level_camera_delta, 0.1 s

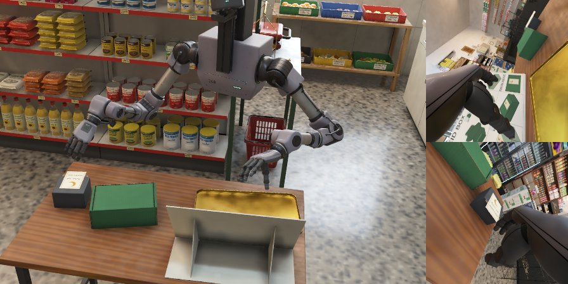R -517 1034 1588, -44 90 -8, -7 -12 -99, 54, tips 15 13 125, 24 81 125, 5 82 125, -14 82 122, -35 82 109. L 189 970 1335, -22 74 -63, 86 45 23, 96, tips 15 12 123, 26 -105 124, 5 -106 125, -16 -106 122, -40 -102 103. Base. Camera 1137, 2 52 86, 100 -4 0

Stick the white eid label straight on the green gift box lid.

R500485481480489485501t500500500i500500500m500500500r500500500l500500500 L500500500500500500500t500500500 B500500500
